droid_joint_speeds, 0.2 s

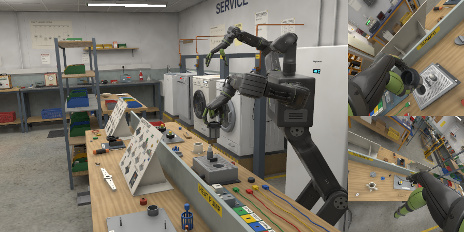R joints 6 131 31 101 -57 77 -151, 378 -314 536, 0 0 -100, 100 0 0, 96, tips 15 -12 123, 21 106 124, 4 106 125, -13 107 122, -28 104 102. L joints 109 47 -96 134 69 -94 100, 403 159 271, -1 1 -100, -97 -26 0, 47, tips 15 -14 124, 24 -75 125, 6 -76 125, -10 -42 56, -22 -41 51. Torso joints 464. Base. Camera 410 1597 600, 13 -97 -20, -99 -12 -3

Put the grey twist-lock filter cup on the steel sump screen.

[-0.03, 0.03, 0.01, -0.01, 0.01, -0.02, 0.01, 0.00, 0.000, 0.000, 0.000, 0.000, 0.000, 0.000, 0.000, 0.000, 0.000, 0.000, 0.000, 0.000, 0.000, 0.000, 0.000, -0.01, 0.03, -0.01, -0.01, -0.01, 0.02, -0.03, 0.67, 0.000, 0.000, 0.000, 0.000, 0.000, 0.000, 0.000, 0.000, 0.000, 0.000, 0.000, 0.000, 0.000, 0.000, 0.000, 0.000, -0.104, -0.070, 0.00]
